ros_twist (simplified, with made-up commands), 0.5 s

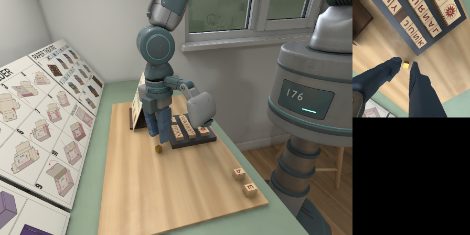R 580 -147 65, 0 0 -100, -27 96 0, 24. Base. Camera 768 242 381, -44 -74 -51, -84 53 -4

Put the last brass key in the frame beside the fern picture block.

twist: {linear: {x: -0.002, y: -0.009, z: -0.073}, angular: {x: 0.00, y: 0.00, z: 0.04}}
gripper: {position: 0.024}
cmd_vel: {linear: {x: 0.000, y: 0.000}, angular: {z: 0.000}}
